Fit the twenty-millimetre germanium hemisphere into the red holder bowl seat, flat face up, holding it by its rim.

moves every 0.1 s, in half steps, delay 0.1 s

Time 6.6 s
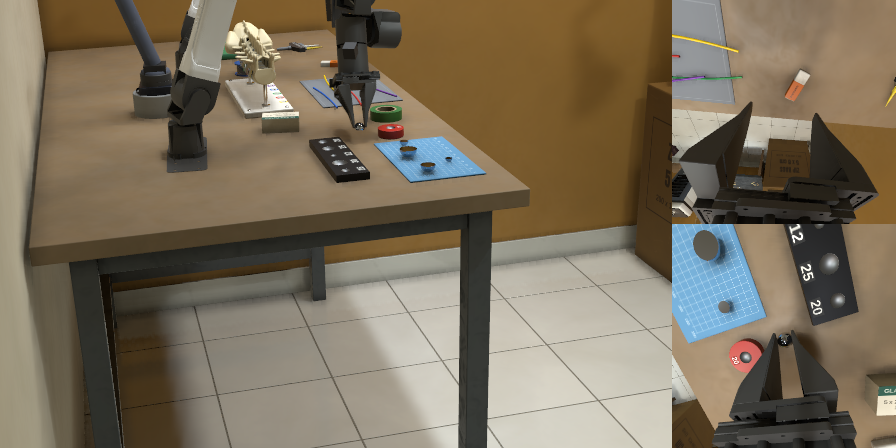C522 R509630697499595468400496493019 L497611845499600499488501599075

R504488505570588484500
R499494504567590479500
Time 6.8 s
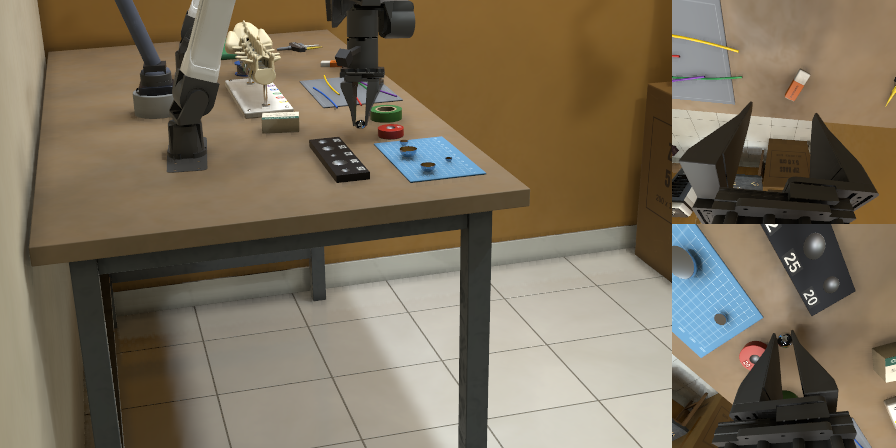C522 R509629697495599489402497517019 L497611845499600499488501599075

R498498507564590469500
R497500505559590462500
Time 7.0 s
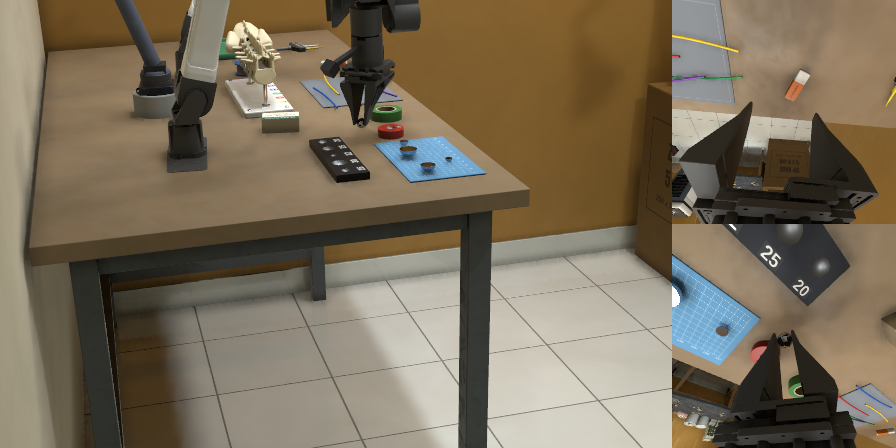C522 R510629697502600509409498542019 L497611845499600499488501599075

R498504507553588456500
R502506508548584451500
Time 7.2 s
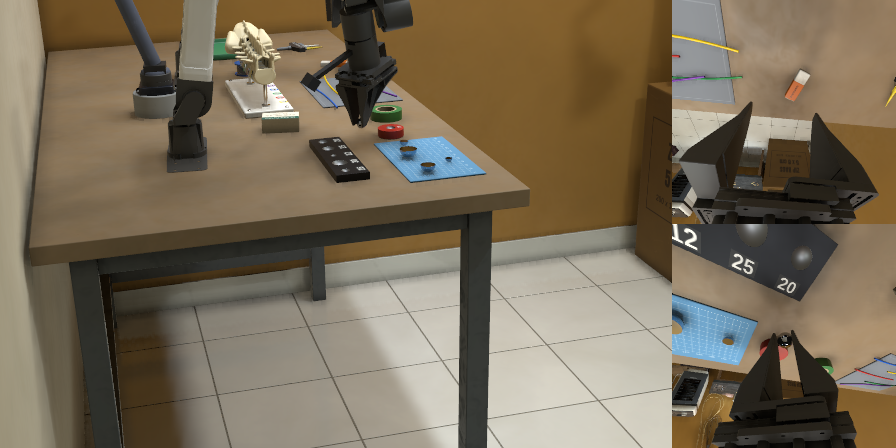C522 R509629698517596523424498564019 L497611845499600499488501599075

R502510508537572451500
R502512508529558451500
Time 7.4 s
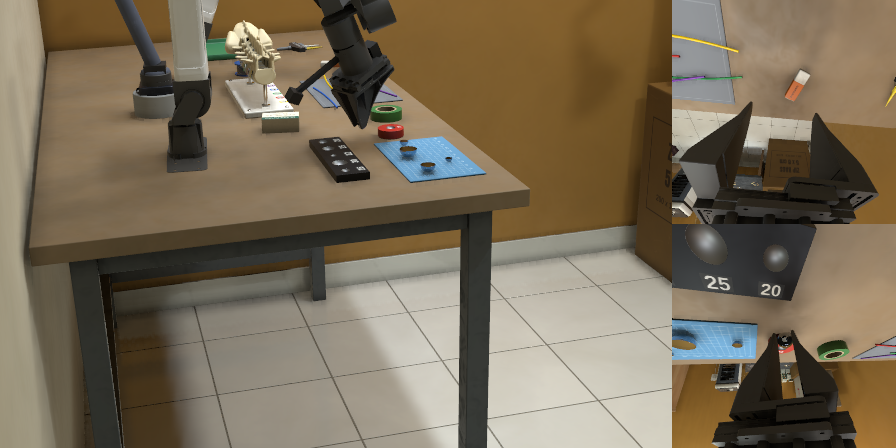C522 R510630698537589528442499581019 L497611845499600499488501599075

R503516501521542460500
R503518495513528469500
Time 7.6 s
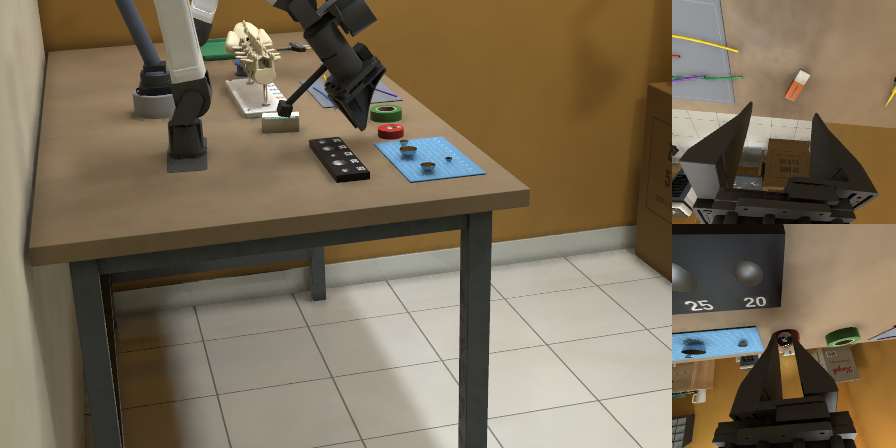C522 R510631699553580527455499589019 L497611845499600499488501599075

R501522496
R499524496504508492500
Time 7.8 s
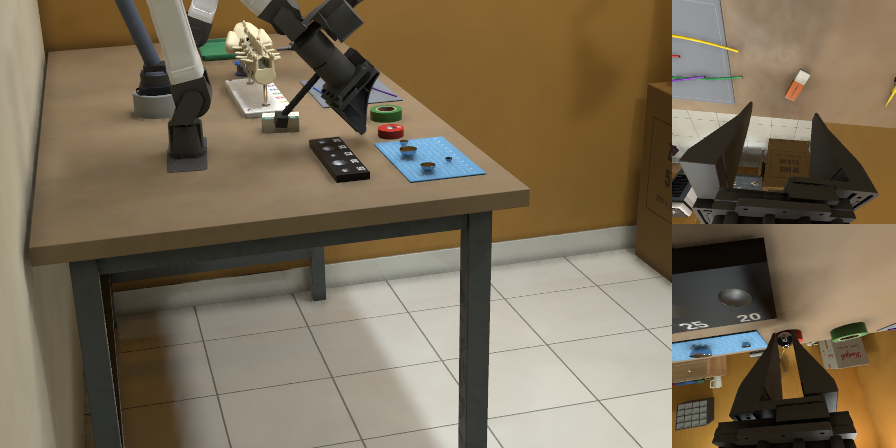C522 R510633699561575526462499592019 L497611845499600499487501599075

R499520496
R499518496
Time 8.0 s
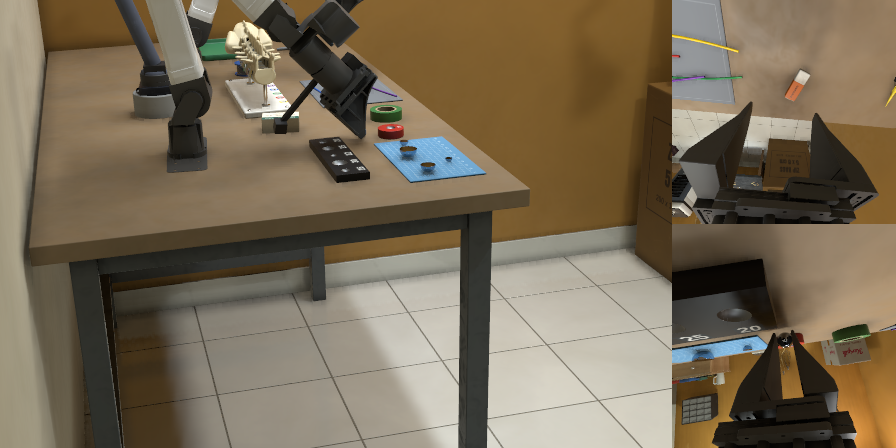C522 R510635699563573526463499593019 L497611845499600499488501599075

R497518497
R497516497
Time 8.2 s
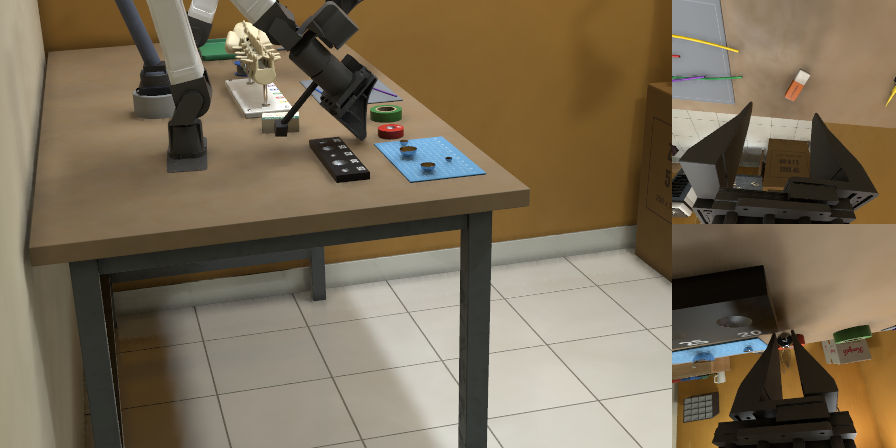C522 R510636699564573526463499593019 L497611845499600499487501599075

hold
hold
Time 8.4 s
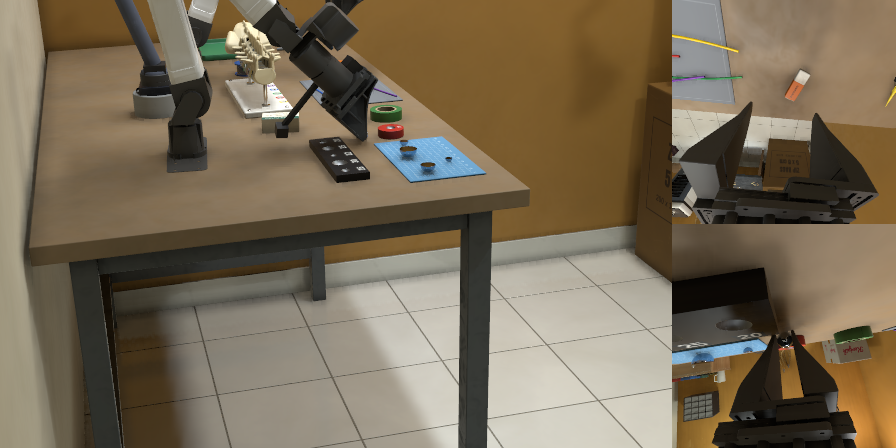C522 R511636699564572526463500593019 L497611845499600499488501599075

hold
R496506499501502502508
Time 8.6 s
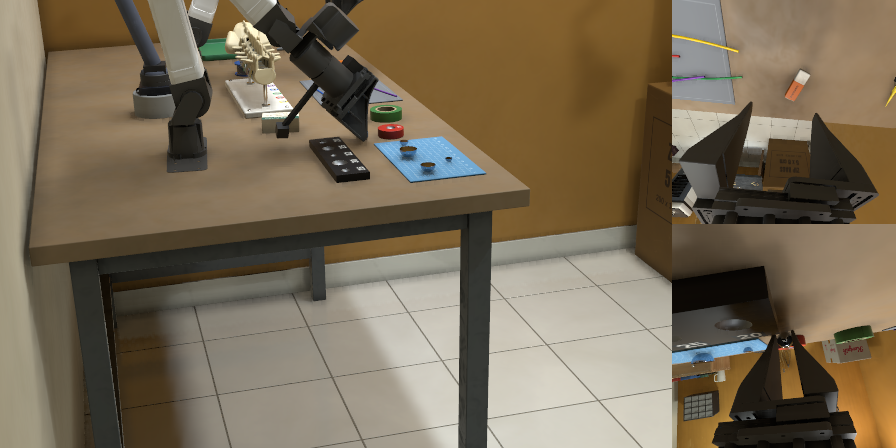C522 R511636699565572526463500593019 L497611845499600499488501599075

R500502500500500500517
R500500500
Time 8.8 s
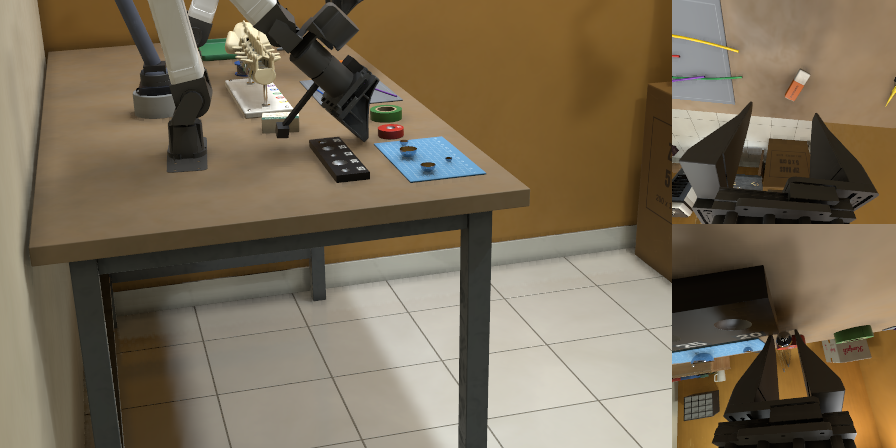C522 R511636699565572526463500593036 L497611845499600499488501599075

R499498498
R501486497499500503500
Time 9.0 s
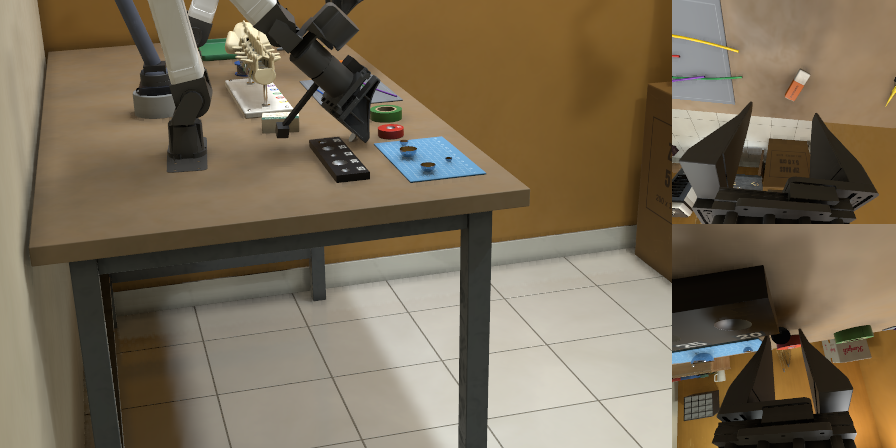C522 R511636699565572526463500593036 L497611845499600499488501599075

R502474499497498509500
R501464497490494522500
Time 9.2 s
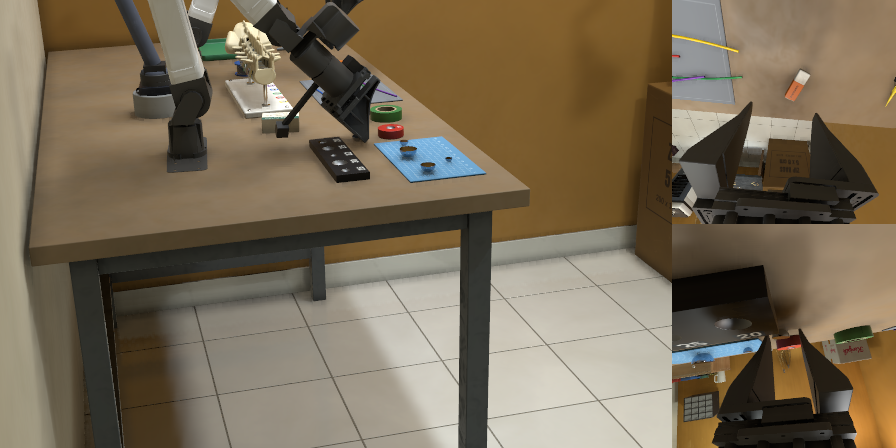C522 R511636699563573526463499593036 L497611845499600499487501599075

R499458496484490535500
R497462497475476548500
